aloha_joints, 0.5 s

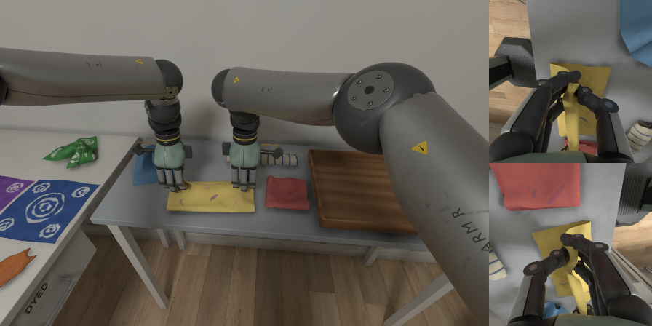R joints 109 -15 -130 50 -69 47 -24, 606 48 64, -10 -1 -99, -99 1 10, 0, tips 0 -8 145, 23 -6 144, 0 7 149, -23 -5 144. L joints 115 27 -127 81 -74 30 -40, 587 239 62, -11 1 -99, 99 -1 -11, 0, tips 0 9 145, 23 7 144, 0 -6 148, -23 6 143. Torso joints 616. Base. Camera 140 9 551, 75 7 -66, 9 -100 0
[1.999, 0.470, -2.211, 1.420, -1.283, 0.516, -0.707, 0.00, 0.000, 0.009, 0.145, 0.023, 0.007, 0.144, 0.000, -0.006, 0.148, -0.023, 0.006, 0.143, 1.909, -0.258, -2.261, 0.880, -1.206, 0.821, -0.425, 0.00, 0.000, -0.008, 0.145, 0.023, -0.006, 0.144, 0.000, 0.007, 0.149, -0.023, -0.005, 0.144, 0.616, 0.000, 0.000, 0.000]

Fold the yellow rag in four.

[1.983, 0.472, -2.208, 1.401, -1.258, 0.488, -0.711, 0.00, 0.000, -0.003, 0.139, 0.023, 0.007, 0.143, 0.000, 0.007, 0.143, -0.023, 0.006, 0.143, 1.898, -0.253, -2.255, 0.877, -1.185, 0.773, -0.414, 0.00, 0.000, 0.003, 0.139, 0.023, -0.006, 0.144, 0.000, -0.007, 0.143, -0.023, -0.006, 0.144, 0.616, 0.000, 0.000, 0.000]
